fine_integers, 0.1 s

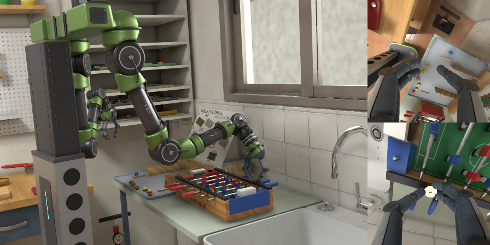R 560 -375 115, 0 -2 -100, -23 97 -2, 13, tips 0 -15 143, 12 15 146, -12 17 146. L 335 440 252, 0 0 -100, 98 20 0, 32, tips 0 25 145, 12 -24 147, -12 -24 147. Base. Camera -653 -1521 589, 60 79 -13, 79 -61 -7
56045,-37541,11456,-3677,31183,-379,1332,0,-1466,14348,1151,1466,14553,-1152,1685,14612,33504,44022,25172,19840,24340,-25,3165,0,2484,14541,1151,-2389,14678,-1152,-2394,14675,0,0,0

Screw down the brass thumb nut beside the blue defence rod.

56202,-37514,11577,-3368,31213,-401,21,0,884,13086,1151,-489,13674,-1151,-457,13705,33535,44061,25147,19836,24334,-42,3124,0,2474,14537,1151,-2355,14670,-1152,-2354,14667,27,15,7
